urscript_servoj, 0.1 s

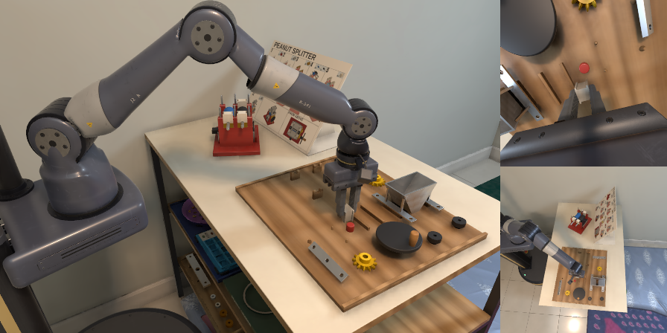R joints 40 64 53 -2 63 71, 518 -388 885, -2 -2 -100, -94 34 1, 22. Torso joints 550. Base. Camera -95 -792 1423, 54 67 -51, 76 -65 -3
servoj([0.6936, 1.1230, 0.9238, -0.0279, 1.0973, 1.2343])
rq_move(204)
set_torso([0.550])
set_base([0.000, 0.000, 0.0000])

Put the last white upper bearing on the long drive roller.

servoj([0.6934, 1.1078, 0.9239, -0.0276, 1.1123, 1.2340])
rq_move(255)
